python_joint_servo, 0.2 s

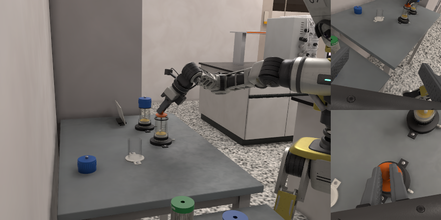R joints -53 59 65 127 -140 104 80, 236 -594 139, 7 -61 -79, -99 -12 0, 13. L joints 61 51 -44 110 124 -64 134, 405 67 278, -4 -92 -38, -100 7 -7, 110. Torso joints 409. Camera 1203 148 452, -78 -58 -25, -60 80 2
right.servo_j([-0.917, 1.022, 1.131, 2.215, -2.447, 1.818, 1.393])
right.gripper.move(0.013)
left.servo_j([1.072, 0.883, -0.768, 1.923, 2.159, -1.124, 2.338])
left.gripper.move(0.110)
torso.move(0.409)

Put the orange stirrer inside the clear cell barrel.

right.gripper.move(0.052)
